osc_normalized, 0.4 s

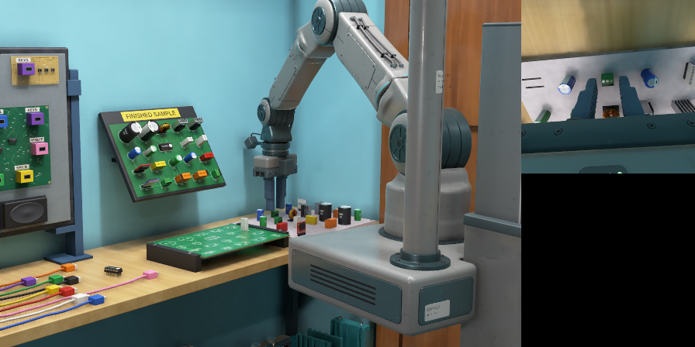R 657 -96 31, 0 0 -100, 25 -97 0, 27. Base. Camera -937 1014 407, 82 -55 -15, -56 -83 0

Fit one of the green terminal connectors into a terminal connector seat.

[-0.001, 0.003, -0.068, 0.000, 0.000, 0.000, 0.51, 0.000, 0.000, 0.000]
